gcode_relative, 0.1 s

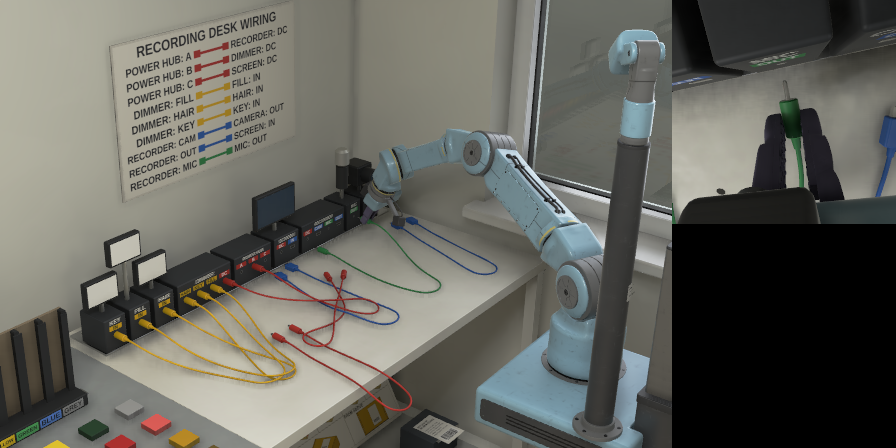R 790 -240 49, 47 -1 -88, -2 -100 0, 12. Base. Camera -686 1741 1155, 57 -71 -41, -78 -62 1

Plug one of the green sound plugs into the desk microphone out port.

G91 G1 X3.6 Y-0.3 Z0.3 A0.0 B0.3 C0.0 S0.4
